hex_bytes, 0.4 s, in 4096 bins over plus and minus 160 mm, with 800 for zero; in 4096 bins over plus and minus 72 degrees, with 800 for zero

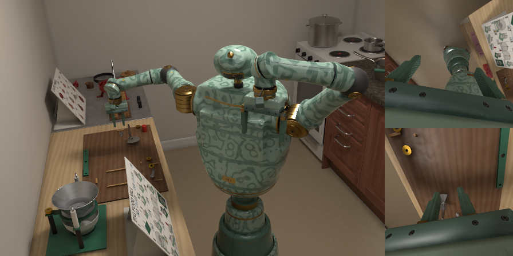R -443 972 1924, 0 100 -1, -97 0 -24, 35. L 176 623 1113, -4 100 -6, -85 0 52, 110. Base. Camera 1168, -3 47 88, 100 6 0

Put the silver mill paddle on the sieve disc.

31060E9058027FB973AEF800800800800800800000800800800
